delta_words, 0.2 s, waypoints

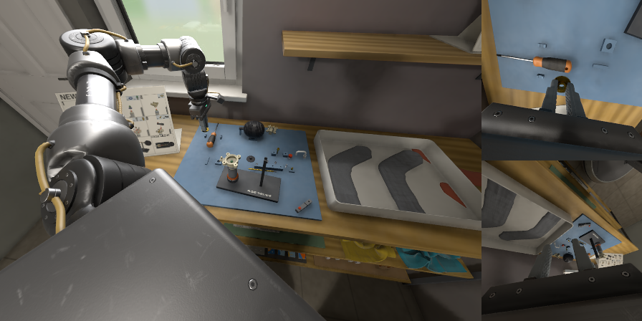R 504 301 136, -38 83 41, -73 0 -68, 38. L -162 451 585, 0 100 1, -21 1 -98, 16. Base. Head 41 50. Camera 1400, 0 76 65, 100 0 0

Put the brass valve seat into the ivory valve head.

R right 0 tipaway 0 L right 29 up 22 near 47 tipnear 1 ccw 1 close 4 B500500500 E495500
